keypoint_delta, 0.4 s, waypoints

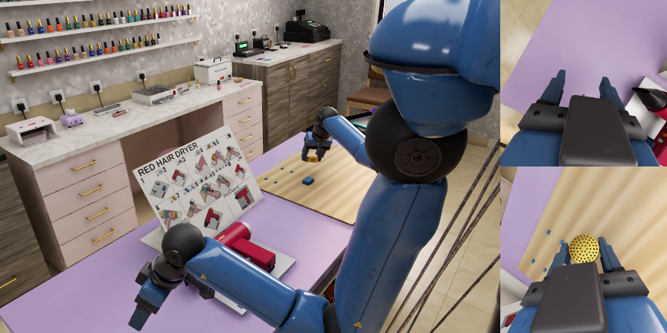R 222 648 1324, -16 89 42, 99 14 8, 55. L -241 610 547, -48 87 15, 29 0 96, 67. Base. Camera 730, -2 46 89, 100 4 0

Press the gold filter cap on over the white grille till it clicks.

R425483408502519429480524392 L500500500 B500500500
